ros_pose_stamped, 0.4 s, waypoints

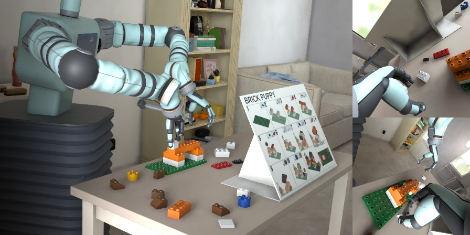R 453 -147 96, 0 0 -100, 30 95 0, 17, tips 14 16 105, 14 55 105, 5 38 53. L 500 105 102, 0 0 -100, -100 8 0, 46, tips 12 -10 104, 17 -68 105, 3 -68 105. Base. Camera 658 -1454 467, -15 96 -22, 99 17 5
right_pose: {position: {x: 0.4530, y: -0.1471, z: 0.0963}, orientation: {x: 0.154, y: 0.988, z: -0.002, w: 0.002}}
right_gripper: {position: 0.0173}
right_thumb: {thumb_x: 0.0142, thumb_y: 0.0162, thumb_z: 0.1047}
right_index: {index_x: 0.0137, index_y: 0.0546, index_z: 0.1053}
right_middle: {middle_x: 0.0054, middle_y: 0.0376, middle_z: 0.0527}
left_pose: {position: {x: 0.5000, y: 0.1047, z: 0.1016}, orientation: {x: -0.679, y: 0.734, z: 0.000, w: 0.001}}
left_gripper: {position: 0.0460}
left_thumb: {thumb_x: 0.0123, thumb_y: -0.0097, thumb_z: 0.1040}
left_index: {index_x: 0.0173, index_y: -0.0682, index_z: 0.1051}
left_middle: {middle_x: 0.0033, middle_y: -0.0684, middle_z: 0.1045}
base: {forward: 0.0000, left: 0.0000, turn_left: 0.000}

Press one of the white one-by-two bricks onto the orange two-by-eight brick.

right_pose: {position: {x: 0.4665, y: -0.1002, z: 0.0950}, orientation: {x: 0.271, y: 0.962, z: 0.000, w: 0.003}}
right_gripper: {position: 0.0017}
right_thumb: {thumb_x: 0.0159, thumb_y: 0.0354, thumb_z: 0.1005}
right_index: {index_x: 0.0159, index_y: 0.0370, index_z: 0.0991}
right_middle: {middle_x: 0.0054, middle_y: 0.0371, middle_z: 0.0533}
left_pose: {position: {x: 0.5001, y: 0.1049, z: 0.1015}, orientation: {x: -0.679, y: 0.734, z: 0.000, w: 0.001}}
left_gripper: {position: 0.0457}
left_thumb: {thumb_x: 0.0122, thumb_y: -0.0097, thumb_z: 0.1040}
left_index: {index_x: 0.0173, index_y: -0.0683, index_z: 0.1051}
left_middle: {middle_x: 0.0032, middle_y: -0.0686, middle_z: 0.1046}
base: {forward: 0.0000, left: 0.0001, turn_left: 0.000}
